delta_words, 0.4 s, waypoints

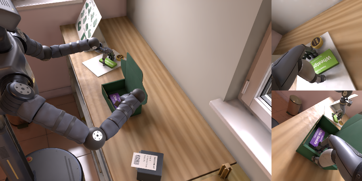R -18 1061 965, 0 100 0, -45 1 89, 6, tips 15 34 125, 21 55 126, 4 56 125, -13 54 122, -27 53 109. L -154 1101 1460, 1 100 0, -63 0 -78, 70, tips 15 -4 125, 21 -90 126, 4 -89 125, -13 -90 122, -28 -92 108. Base. Camera 1945, 3 69 73, 100 -4 0

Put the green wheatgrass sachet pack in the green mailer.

R tipaway 0 close 6t500504499i500497499m500501500r500498499l500499499 L left 1 close 9t500496500i500504500m500505500r500505500l501505501 B500500500
